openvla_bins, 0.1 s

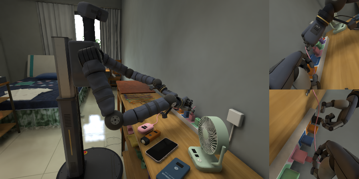R 370 133 832, 89 45 2, 11 -28 95, 0, tips 15 39 106, 19 52 109, 7 45 63, -10 43 56, -22 42 51. L 275 128 955, 23 97 -1, -63 15 76, 10, tips 18 -29 107, 18 -65 108, 6 -43 74, -10 -40 66, -21 -39 60. Base. Camera 442, 3 -96 -28

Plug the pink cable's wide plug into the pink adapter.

128 128 128 128 128 128 0 128 128 128 128 128 128 128 128 128 128 128 128 128 128 128 128 128 128 128 128 128 27 128 128 128 128 128 128 128 128 128 128 128 128 128 128 128 128 128 128
